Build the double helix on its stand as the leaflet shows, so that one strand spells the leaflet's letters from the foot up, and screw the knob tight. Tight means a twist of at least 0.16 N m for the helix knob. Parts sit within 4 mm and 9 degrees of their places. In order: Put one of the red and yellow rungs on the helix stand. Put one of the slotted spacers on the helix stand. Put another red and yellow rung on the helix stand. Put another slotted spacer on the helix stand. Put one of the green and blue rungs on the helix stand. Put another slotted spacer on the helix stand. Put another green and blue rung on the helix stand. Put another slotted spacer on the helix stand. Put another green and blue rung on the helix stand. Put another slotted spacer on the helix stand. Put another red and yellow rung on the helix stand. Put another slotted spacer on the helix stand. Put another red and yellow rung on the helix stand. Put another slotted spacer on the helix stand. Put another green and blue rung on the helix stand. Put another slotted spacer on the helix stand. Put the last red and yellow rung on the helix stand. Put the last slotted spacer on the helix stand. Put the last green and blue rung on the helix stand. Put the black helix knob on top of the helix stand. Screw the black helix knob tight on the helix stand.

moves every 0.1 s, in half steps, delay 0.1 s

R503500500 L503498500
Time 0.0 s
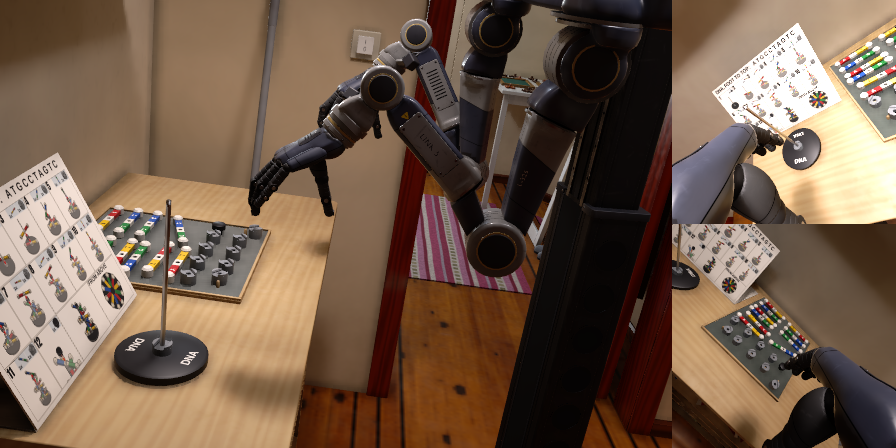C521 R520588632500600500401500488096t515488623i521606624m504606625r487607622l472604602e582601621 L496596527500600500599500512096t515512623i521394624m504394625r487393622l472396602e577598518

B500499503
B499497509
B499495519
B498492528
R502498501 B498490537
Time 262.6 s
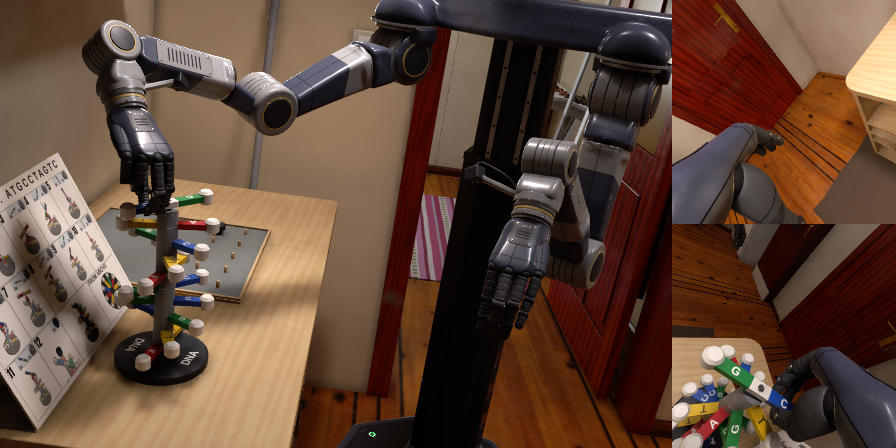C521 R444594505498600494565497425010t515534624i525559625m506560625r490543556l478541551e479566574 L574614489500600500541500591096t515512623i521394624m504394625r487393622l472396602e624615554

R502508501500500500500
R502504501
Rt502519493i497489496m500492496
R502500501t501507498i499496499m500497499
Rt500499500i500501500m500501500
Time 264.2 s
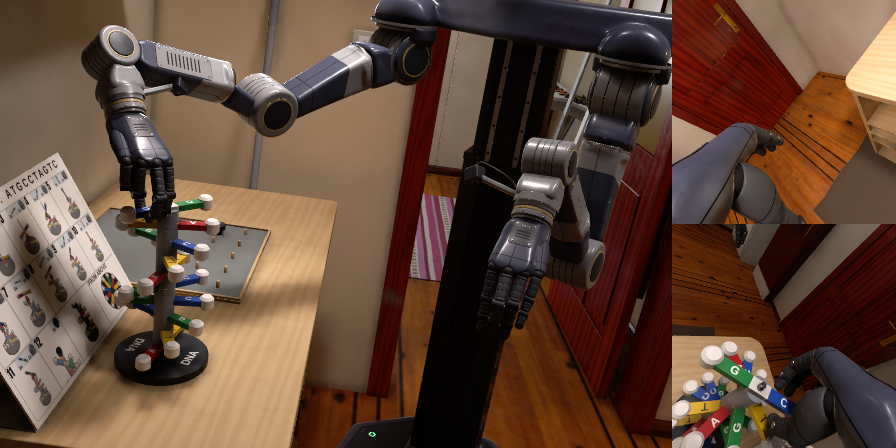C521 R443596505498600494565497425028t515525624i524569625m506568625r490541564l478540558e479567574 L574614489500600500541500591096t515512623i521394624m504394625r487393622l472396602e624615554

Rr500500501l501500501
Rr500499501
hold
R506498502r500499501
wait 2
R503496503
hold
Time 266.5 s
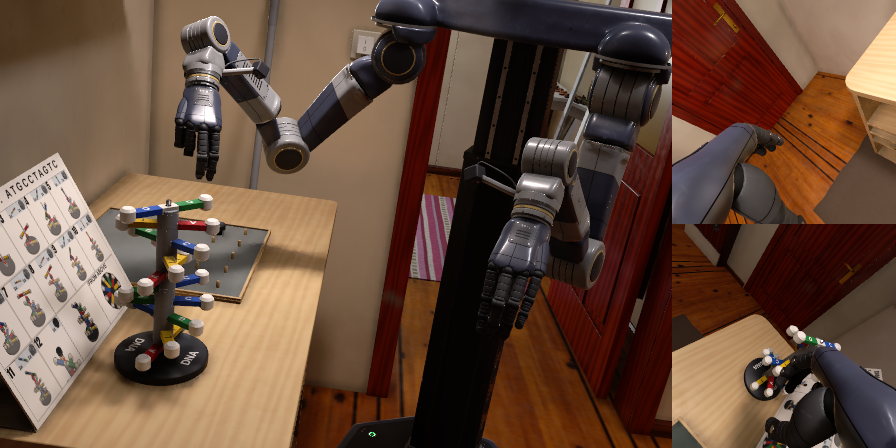C521 R455596561497600497514498401038t515520624i524574626m506574625r490540566l479539559e489598625 L574614489500600500541500591096t515512623i521394624m504394625r487393622l472396602e624616554

R496548608501544498500t500495500i500505500m500505500e585546532
R494550607501544498500t500499500i500501500m500501500
R492550606501544498500t500495500i500505500m500506500e578540487
R493548609501544498500t500499500i500501500m500501500e567538460
R493550609503544497500t500494500i500506500m500506500e555530450
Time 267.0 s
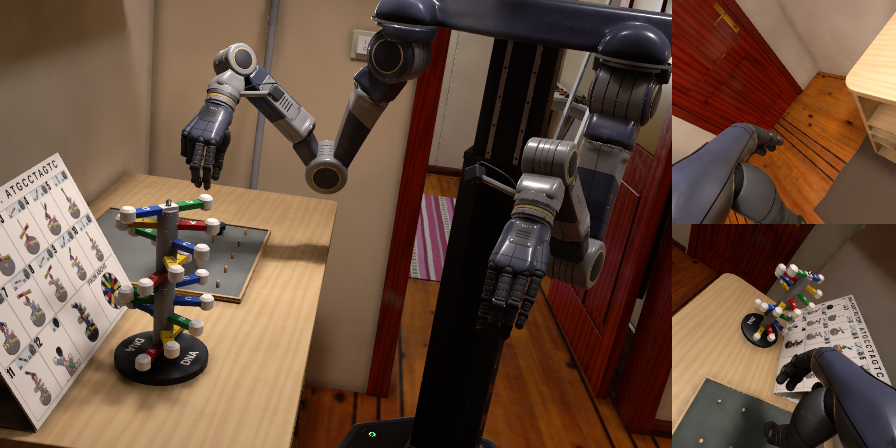C521 R453610591497600498471498404046t515516624i524578626m507578625r490540566l479539559e513611632 L574614489500600500541500591096t515512623i521394624m504394625r487393622l472396602e624615554

R493552609503544497500t500499500i500501500m500501500e543520452
R494550610501544498500t500494500i500506500m500506500e534512463
R494550610501544498500t500499500i500501500m500501500e523508472
R491550610503540500500t500494500i500506500m500506500e511504481
R493552609503536500500t500498500i500501500m500501500e501502490
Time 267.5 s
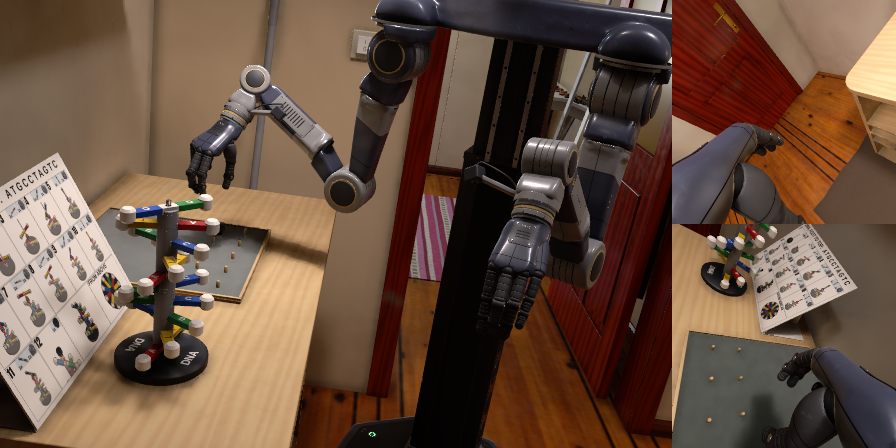C521 R451624621499600499433499425058t515511624i524584626m507584625r490540566l479539559e524616621 L574614489500600500541500591096t515512623i521394624m504394625r487393622l472396602e624615554

R494550604501528498500t500495500i500504500m500504500e490498497
R494548594501516498500e481496505
R497542573502506501500e481494505
R502532551502502501500e483496502
R503518528e488498498
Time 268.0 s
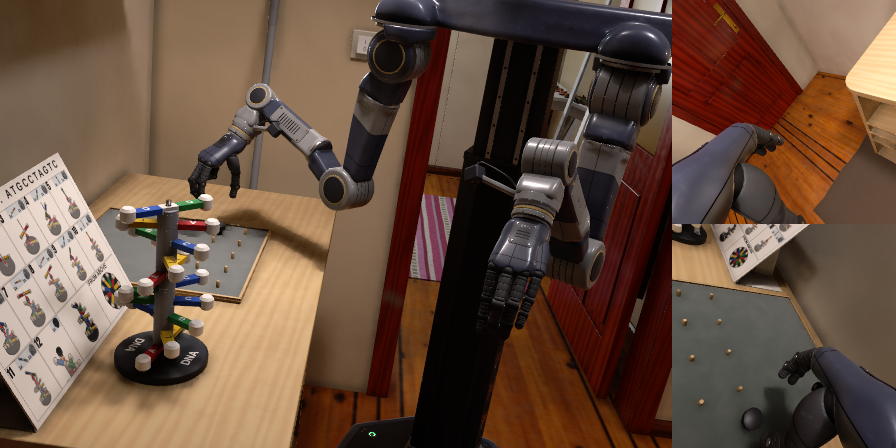C521 R450638648500600499419500442067t515506624i524587626m507588625r490540566l479539559e521615620 L574614489500600500541500591096t515512623i521394624m504394625r487393622l472396602e624615554

hold
hold
hold
hold
hold
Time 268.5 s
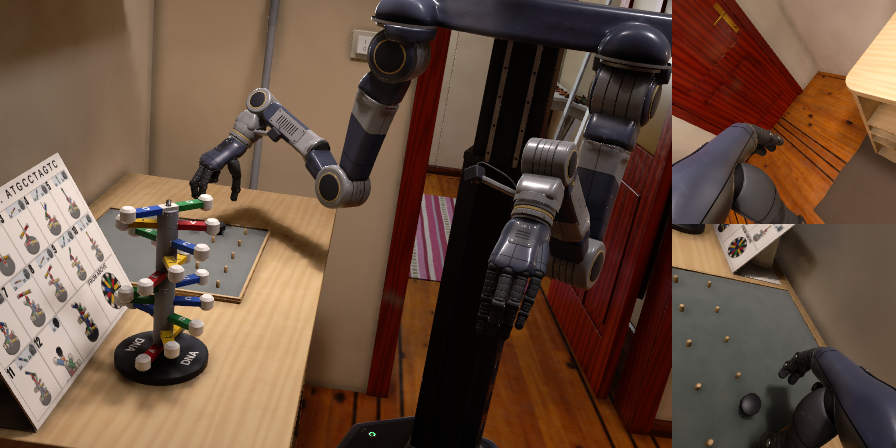C521 R450641651500600500419500442067t515506624i524588626m507588625r490540566l479539559e520615620 L574614489500600500541500591096t515512623i521394624m504394625r487393622l472396602e624615554

hold
R500498500
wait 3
Rt500499500i499502500m500498500
Rt500494500i497507500m499484494
Rt500488500i494513500m498467479
Rt501485499i494515499m499462461
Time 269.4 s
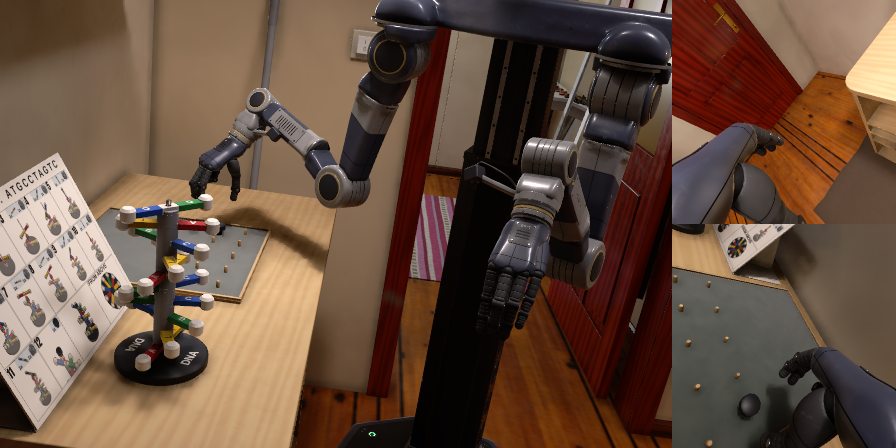C521 R450641651500600500419500442067t515505624i524589626m507587625r490540566l479539559e520615620 L574614489500600500541500591096t515512623i521394624m504394625r487393622l472396602e624615554

Rt501488499i494510498m501474460
Rm501488474
Rt500497499i498502499
Rm500498494
hold
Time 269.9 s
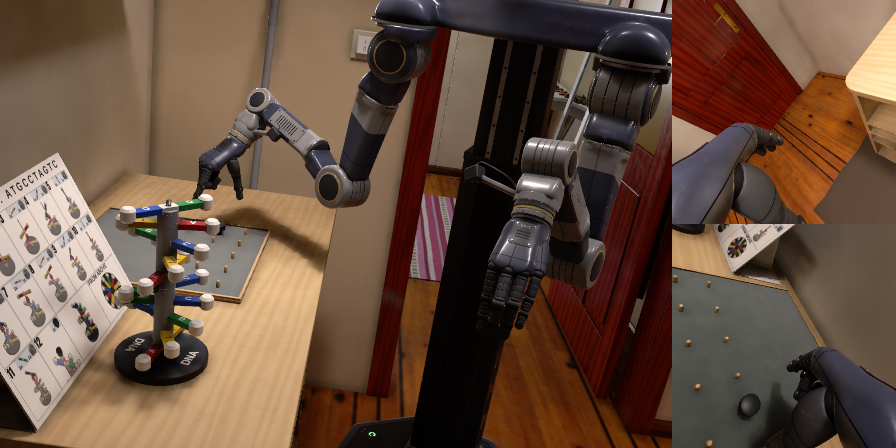C521 R450641651500600500419500442071t516489623i516605624m506545580r490540566l479539559e520615620 L574614489500600500541500591096t515512623i521394624m504394625r487393622l472396602e624615554

hold
hold
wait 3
R504504498t500512502i500493501
R505508497t500517502i500488501
R508514494t500516501i500488500
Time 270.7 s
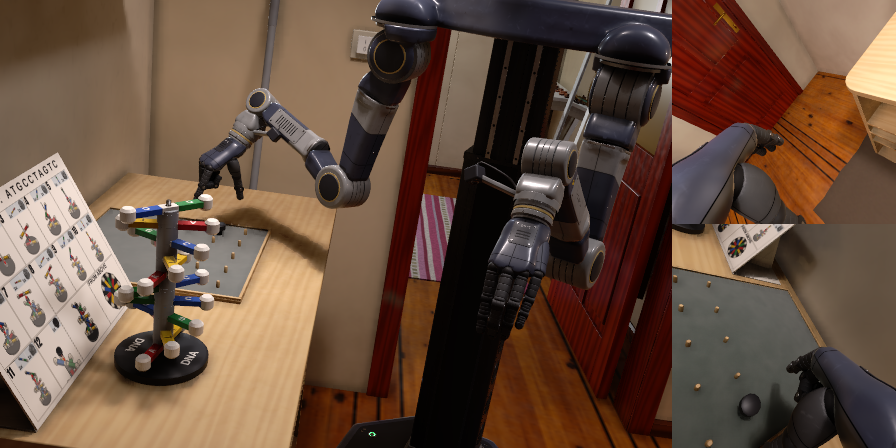C521 R450641651500600500419500442068t515490623i515602625m506543575r490540566l479539559e520615620 L574614489500600500541500591096t515512623i521394624m504394625r487393622l472396602e624615554

R509520489t500511500
R510530488t500510500i500493499
R510538488t499513500i499488500
R511538491i500487500
R507534495t500502500i500497500m500500499
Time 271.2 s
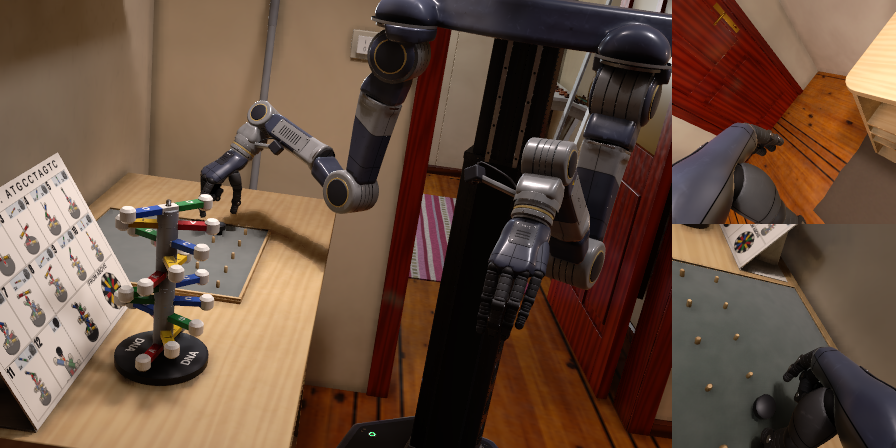C521 R452648648500600500419500442037t515512625i515585625m506543575r490540566l479539559e525616617 L574614489500600500541500591096t515512623i521394624m504394625r487393622l472396602e624615554

R503530500t501507499i501494500m500500497r500500498l500500499
R502522501t500497500i500499500m500500499r501500500l500500501
R503510500t500502499i500494499r500501500l500499500
Rt500499500i499500500m500500502r500500501l500500501
Rt500505500i500496500m500500501l500500499
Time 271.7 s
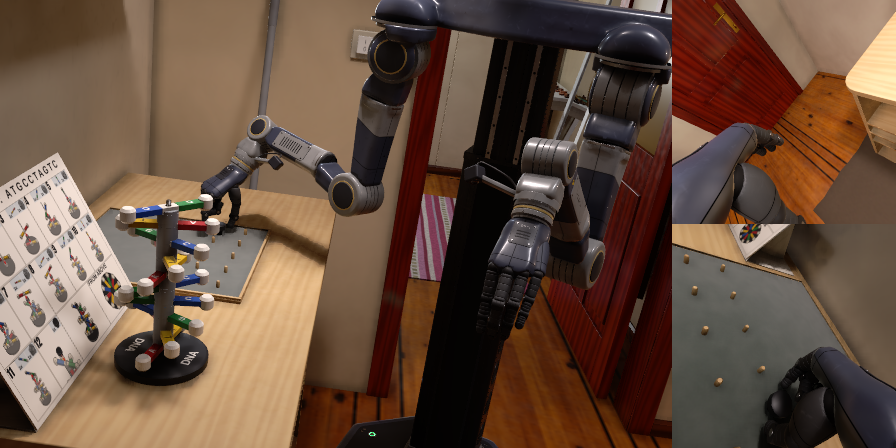C521 R452656647500600500419500442028t515517624i515576625m506543573r490540565l479539560e527617616 L574614489500600500541500591096t515512623i521394624m504394625r487393622l472396602e624615554

Rt500502500i500498500l501500500
Rt500504500i500495500
Rt500504500i500496500
hold
Rt500504500i500496500
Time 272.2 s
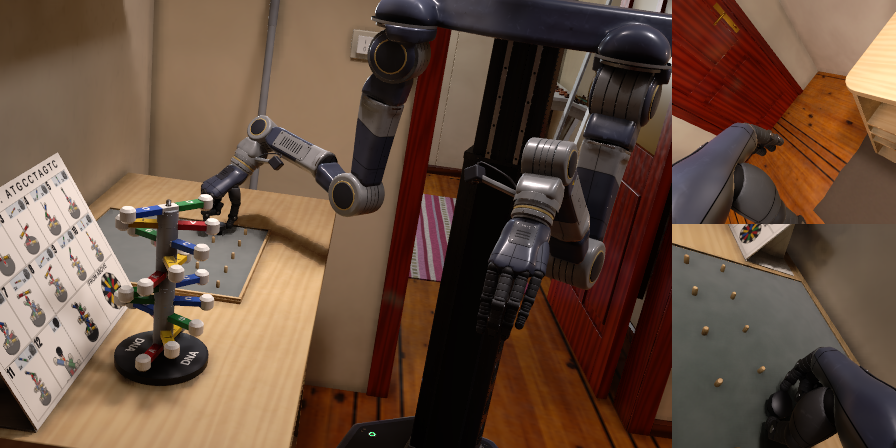C521 R452655647500600500419500442020t515522624i515571625m506543574r490540566l479539559e527617616 L574614489500600500541500591096t515512623i521394624m504394625r487393622l472396602e624615554

Rt500504500i500496500
Rt500504500i500496500
Rt500501500i500499500
R502500501t500506499i500494499m500500499r500500499l500500499
Rt500510497i501489497m500500497r500500497l500500497
Rt501512497i502487497
Rt501513497i502486497m500500497r500500497
Rm500500497r500500497l501501497
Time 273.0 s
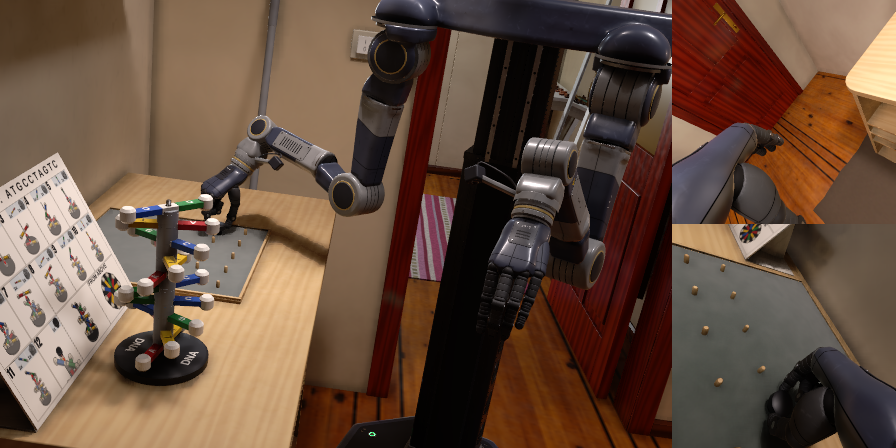C521 R452656647500600500419500442014t515526624i516567625m506543571r490540563l479539557e527617616 L574614489500600500541500591096t515512623i521394624m504394625r487393622l472396602e624615554

Rt501513497m500500497
Rm500500497r500500497
R503496503m500500497r500500497l500500498
R502476501
R501452496m500500497r500501497l500500498
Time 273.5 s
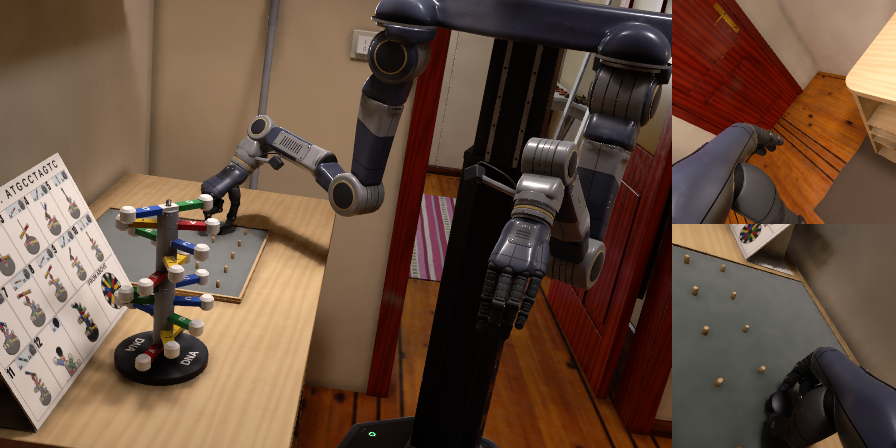C521 R452655647500600500419500442014t515526624i516567626m506543567r490540560l479540554e527617616 L574614489500600500541500591096t515512623i521394624m504394625r487393622l472396602e624615554

R501430474
R500418450500498500500
R497424422500492500500m500501498r500501499l500501499
R496434402500488500500
R496440395498488499500
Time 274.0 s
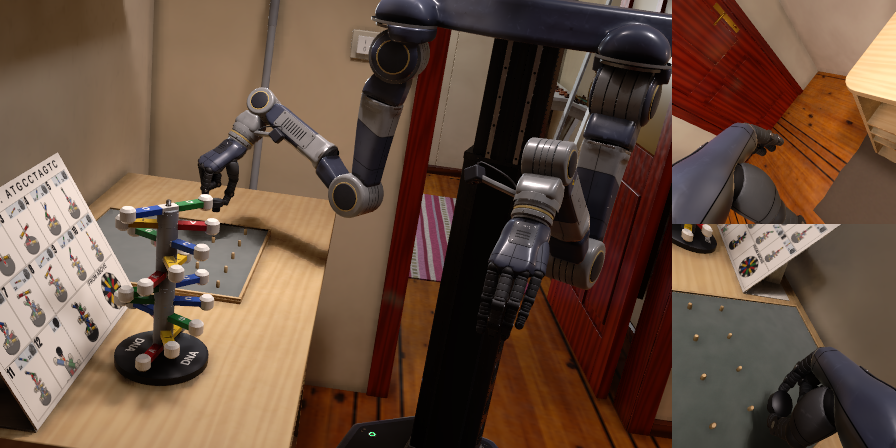C521 R451636633500600501421500439015t515526624i516567626m506544564r490541557l479541552e527617615 L574614489500600500541500591096t515512623i521394624m504394625r487393622l472396602e624615554

R496442395498486499500m500501499r499502499l500501499
R495440394499484502500
R496440392499484502500
R495440394498486499500
R495440394498486499500
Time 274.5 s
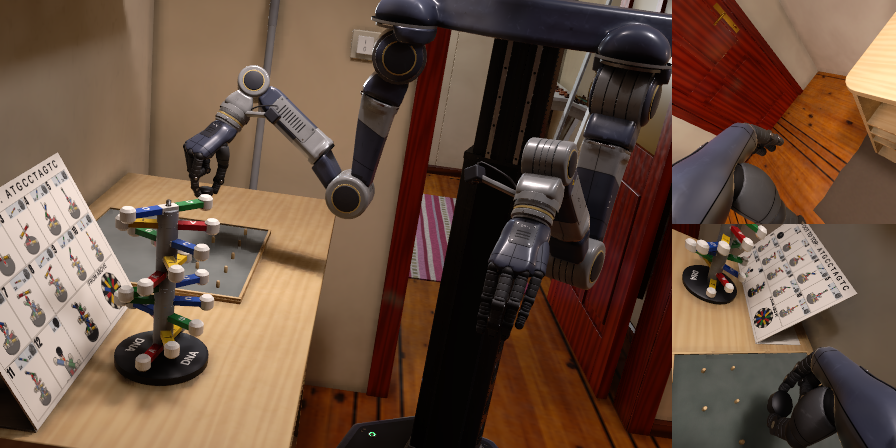C521 R449619603500600501430500428015t515526624i516567626m506545562r490543556l478542551e524616614 L574614489500600500541500591096t515512623i521394624m504394625r487393622l472396602e624615554

R495440394497484500500
R496440395499484502500e441480487
R496440395500484500500
R495440394498484499500
R496440392497484500500
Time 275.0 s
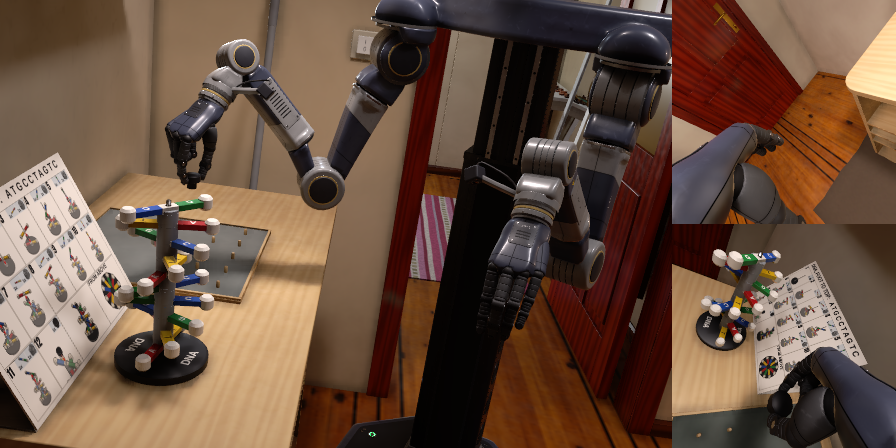C521 R447603573500600501442501419015t515526624i516567626m506545562r490543556l478542551e508611609 L574614489500600500541500591096t515512623i521394624m504394625r487393622l472396602e624615554

R496440392499486502500
R498440394499486502500
R496442395499486502500
R494450391499486502500
R496462387497488500500
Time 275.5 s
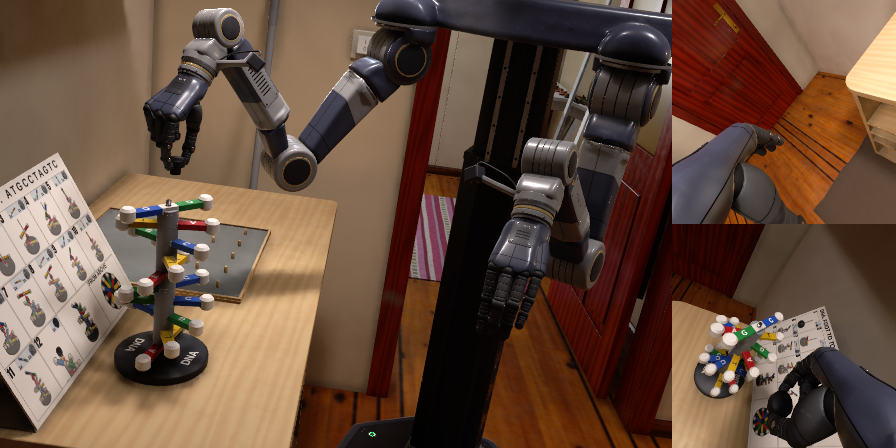C521 R445587542500600501454501411015t515526624i516567626m506545562r490543556l478542551e491598596 L574614489500600500541500591096t515512623i521394624m504394625r487393622l472396602e624615554

R497480391
R497494398499498502500
R497504422
R498508449t502513497i501487496
R501504477
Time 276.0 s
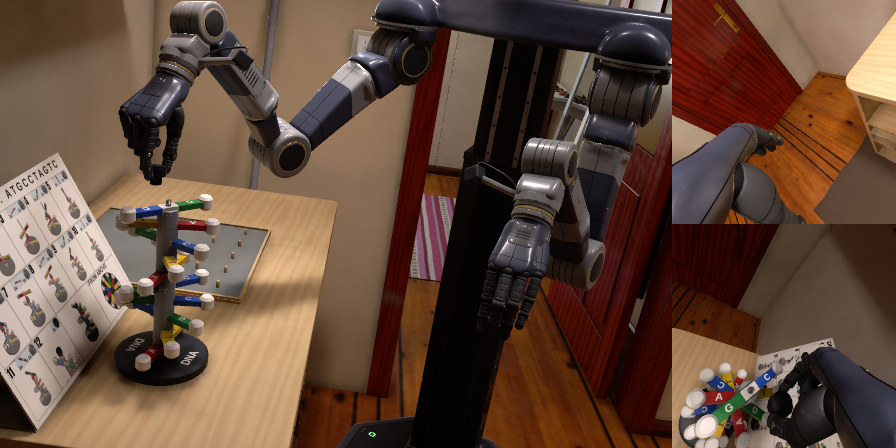C521 R444584515500600501459501409015t515526624i516567626m506545562r490543556l478542551e486587582 L574614489500600500541500591096t515512623i521394624m504394625r487393622l472396602e624615554

R501500496
hold
R503500503
R504500501
R517500496
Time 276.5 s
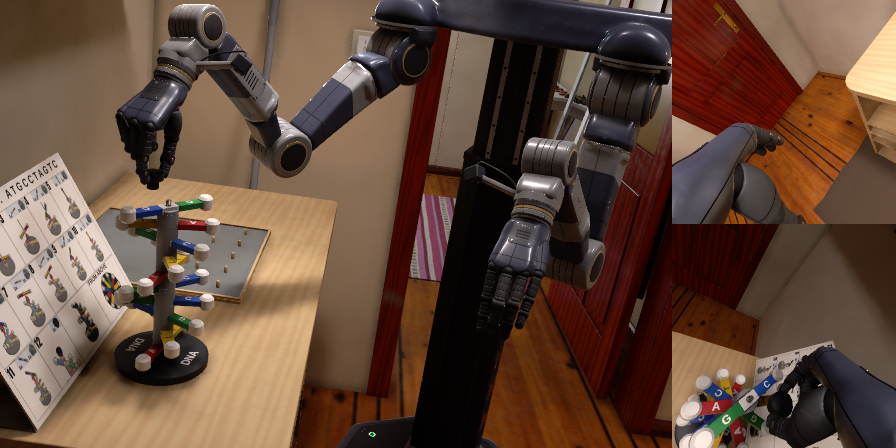C521 R443584514500600500458500409015t516526624i515567625m506545562r490543556l478542551e487587580 L574614489500600500541500591096t515512623i521394624m504394625r487393622l472396602e624616554

R528500492
R529502490
R526502491
R518506494
R510510498
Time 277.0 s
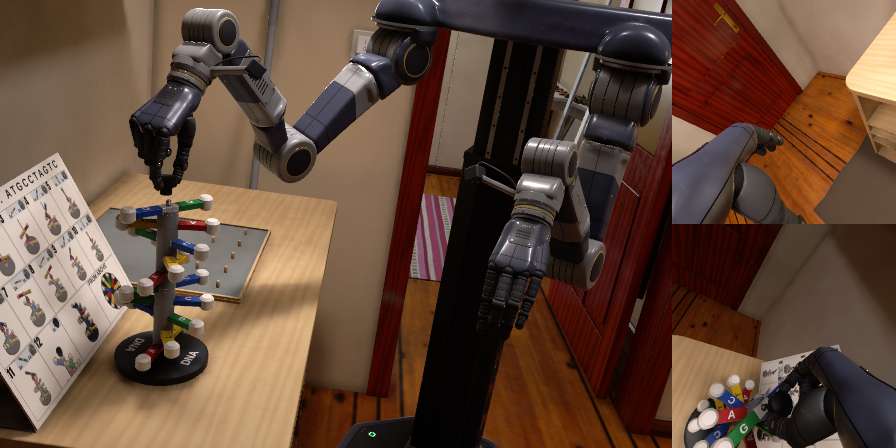C521 R449585511500600500458500409015t516526624i515567625m506545562r490543556l478542551e489589579 L574614489500600500541500591096t515512623i521394624m504394625r487393622l472396602e624616554

R506506499
R504502501
hold
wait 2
R502500501
R502502501
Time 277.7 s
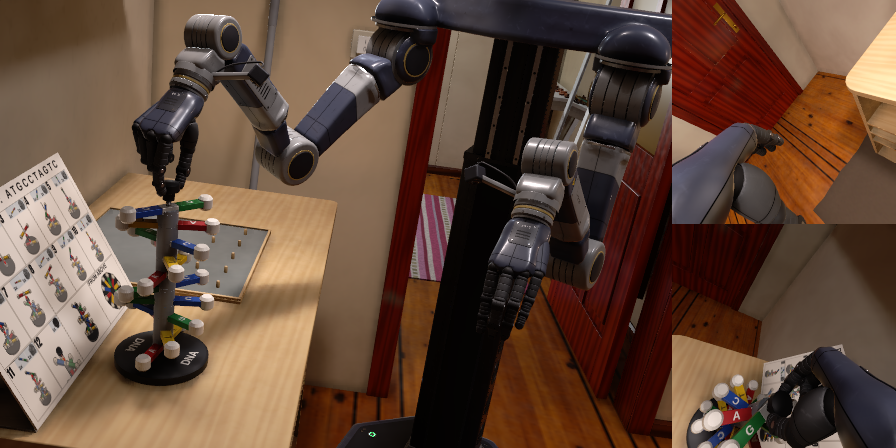C521 R450587511500600500458500409015t516526624i515567625m506545562r490543556l478542551e490590580 L574614489500600500541500591096t515512623i521394624m504394625r487393622l472396602e624616554

R503504503t500513497
R502504501500506500500
R502502501500540500500
R502502501500576500500
R502502501500592500500
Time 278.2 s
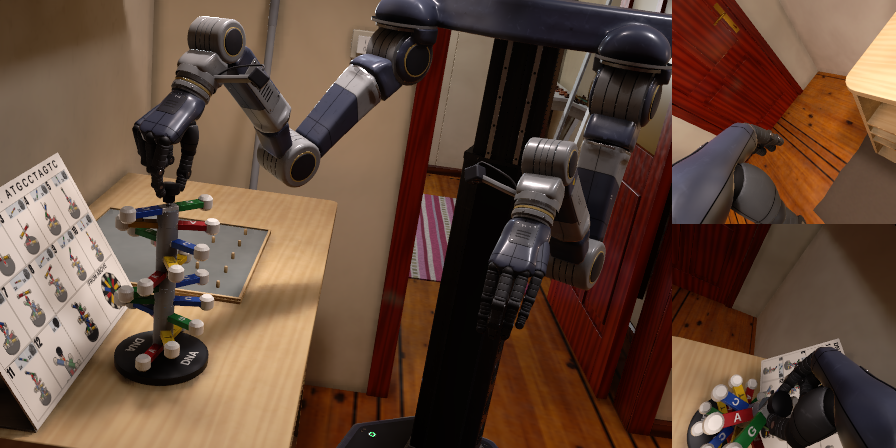C521 R450588511500600500447500415015t515525624i515567625m506545562r490543556l478542551e492591579 L574614489500600500541500591096t515512623i521394624m504394625r487393622l472396602e624615554

R502502501500594500500e516490469
R503502503502594501500
R502502504502596501500
R503502503501596498500
R503502503501592498500
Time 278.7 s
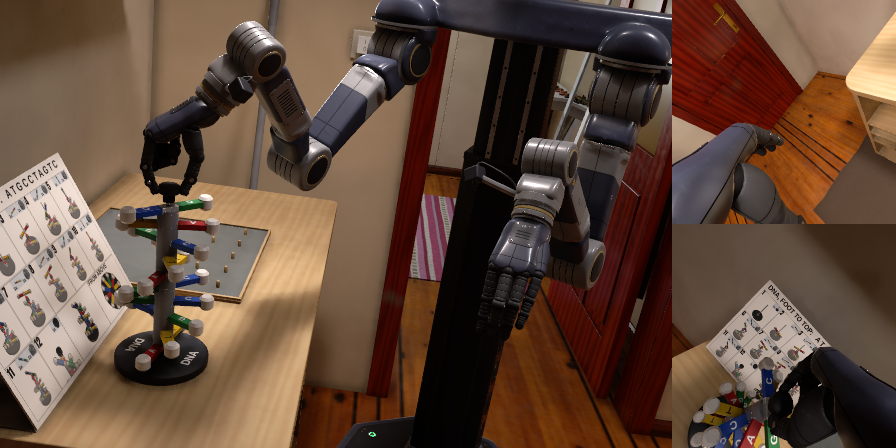C521 R450588510500600499401500489015t514526624i515567625m506545562r490543556l478542551e497588570 L574614489500600500541500591096t515512623i521394624m504394625r487393622l472396602e624615554

R503500503502582501500e533456439
R503500503502570501500e558458431
R505500504501560498500e561454436
R506500502503536500500
hold
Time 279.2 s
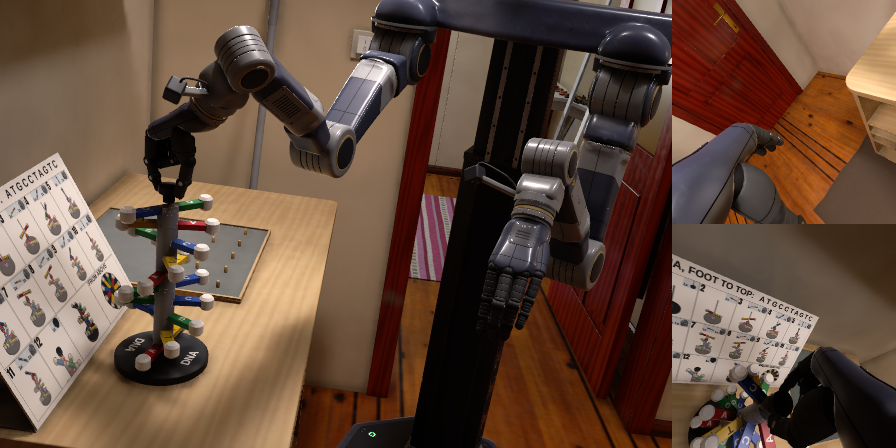C521 R450588511500600499419500559015t515526624i515567625m506545562r490543556l478542551e507576553 L574614489500600500541500591096t515512623i521394624m504394625r487393622l472396602e624616554

R506500502
hold
hold
R506496502e507496495
R506492502e508494494
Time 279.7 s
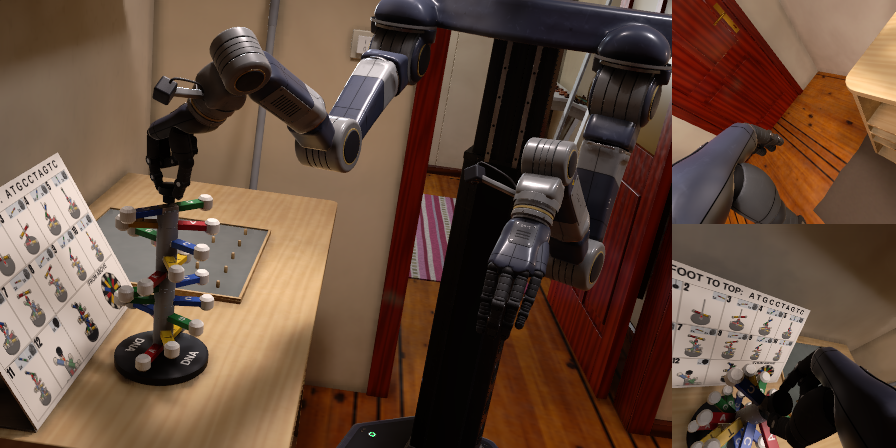C521 R450588511499600500422499563015t515526624i515568625m506545562r490543556l478542551e508574552 L574614489500600500541500591096t515512623i521394624m504394625r487393622l472396602e624616554

Re504494495
hold
hold
hold
R506496502498502499500t500506499i501493499
R506500502498496499500t500501500i500499500
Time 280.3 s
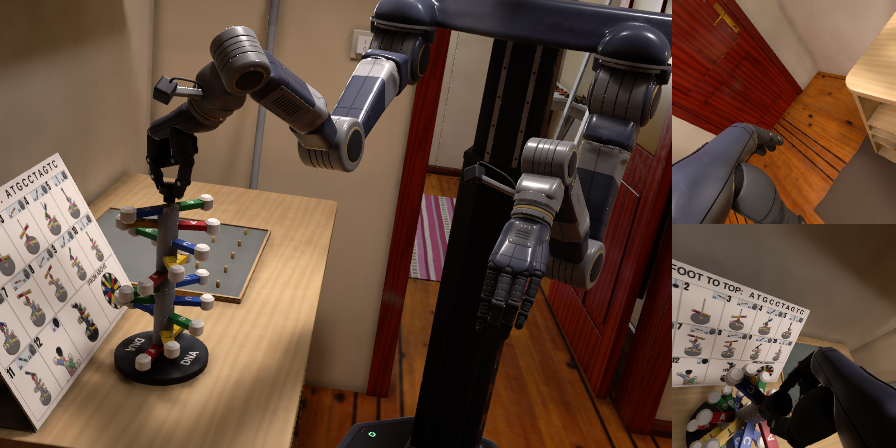C521 R450588511500600501422499563015t515526624i515568625m506545562r490543556l478542551e510574551 L574614489500600500541500591096t515512623i521394624m504394625r487393622l472396602e624616554

R505500504500456500500t500498500i500501500
R505500504500412500500t500497500i500502500
R503500503500394500500t499496500i500503500
R502498501500392500500t499494500i500505500m500499503r500499502l500499501
R500498500500394500500i501505499m500499506r501497503l501498505
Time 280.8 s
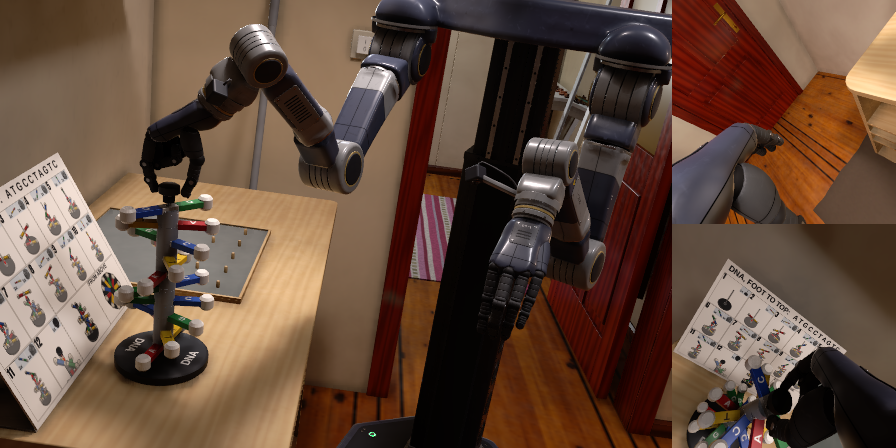C521 R450588511500600500401500514020t515524624i515572626m506545562r490543556l478542551e510586558 L574614489500600500541500591096t515512623i521394624m504394625r487393622l472396602e624616554

R500500500498394499500t500496500i501503500m500500507r500498506l500499504
R500498503498392499500i500501500m500500506r500499504l501498504
R500498503497392500500m500500506r500500503l500499504
R499498502498394499500r500500502l501499504
R500498500500394500500r500500502
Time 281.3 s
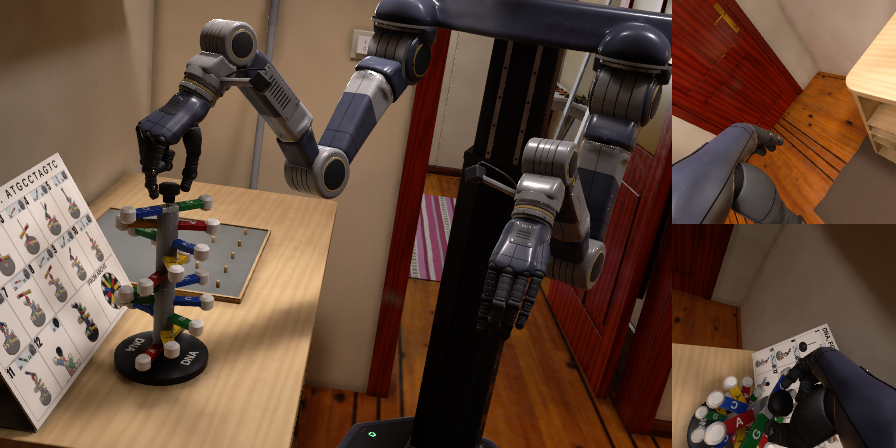C521 R450588511500600500446500416026t515518624i515576626m506544572r490540562l478539557e505592567 L574614489500600500541500591096t515512623i521394624m504394625r487393622l472396602e624615554

R502498501498394499500m500500501r500500502
R502498501498392499500t500504500i500495500m500500501r500500503l500500501
R502498501498392499500t500505499
R503496503500400497500t500503500i500497500
R503496503500438497500t500504500i500494500
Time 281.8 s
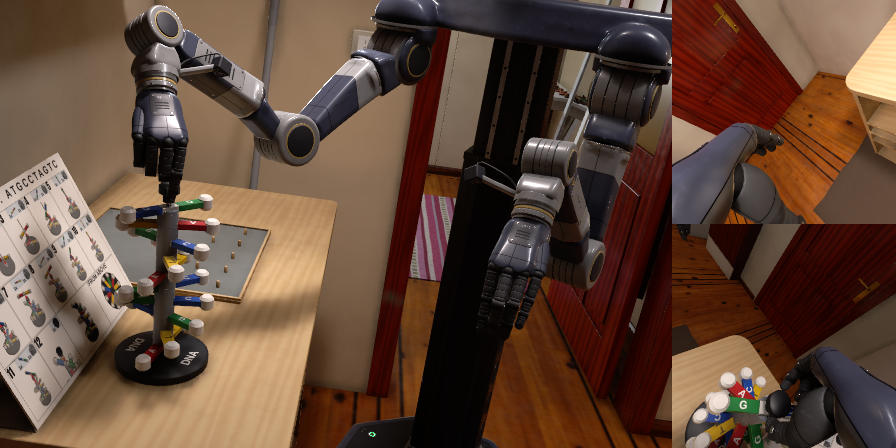C521 R450588510500600500544500410021t515522624i515572626m506544574r490540565l478539559e490579569 L574614489500600500541500591096t515512623i521394624m504394625r487393622l472396602e624615554

R503496503500476500500t500498501i500494500
Rt500498500i500494500
R504498501499504502500t500503499i500496499
R503500503500542500500t501512498i502489497m500500498r500500499l500500499
R503498503500582500500t502520495i503482494m500500497r500500497l501500497
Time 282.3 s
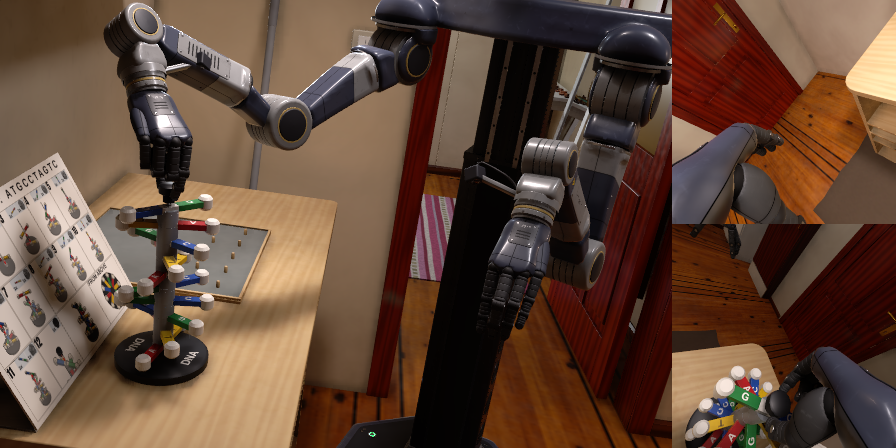C521 R450588510500600500559500420019t515521624i515567626m506544574r490540566l478539559e486572568 L574614489500600500541500591096t515512623i521394624m504394625r487393622l472396602e624615554

R503498503500602500500t502520495i503482494
R503498503500606500500t503521494i502480493m500500497r500500497l501501497
R503498503500606500500t504520495m500500497r500500497l501501497e558548493
R504498501502608501500m500500497
R504498501502608501500m500500497r500500497l500500498
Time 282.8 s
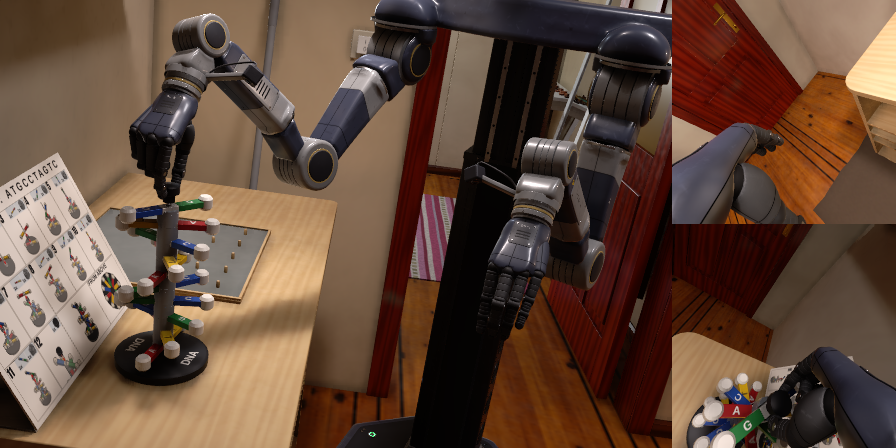C521 R450588511501600500462500408015t514525624i515566625m506544569r490540561l479540555e499589569 L574614489500600500541500591096t515512623i521394624m504394625r487393622l472396602e624615554

R506498502502606501500m500500497r500500497l500500498
R506498502502606501500
R506498499502608501500i503480494m500500497r500501498l500501498
R506498499502608501500
R506498499503608500500
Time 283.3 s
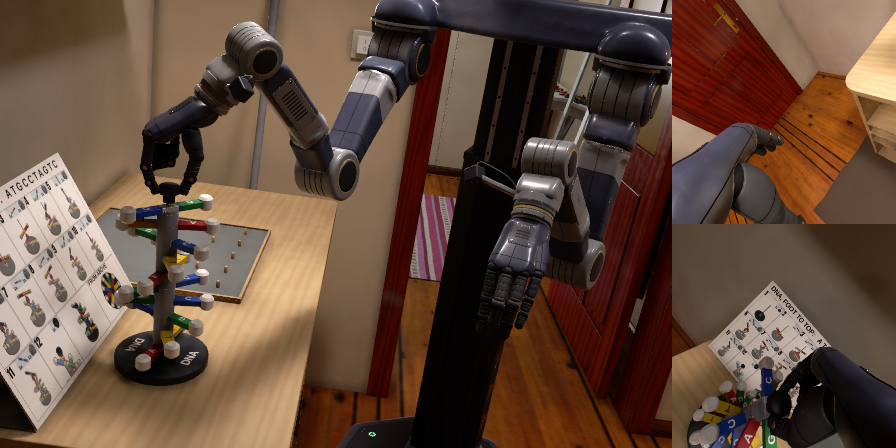C521 R450588511500600499401500486014t514526624i515566625m507544565r490541558l479540552e509591563 L574614489500600500541500591096t515512623i521394624m504394625r487393622l472396602e624615554

R506498499503608500500i504479493m500501498r499501499l500501499
R506498499503602500500t503515496i503483495m500501499
R506498499502568501500t501506499i501493499r500500499
R506498499502522501500t500499500i499500500m500499501r501499501l500499501
R504498498501464498500t500498500i499502500
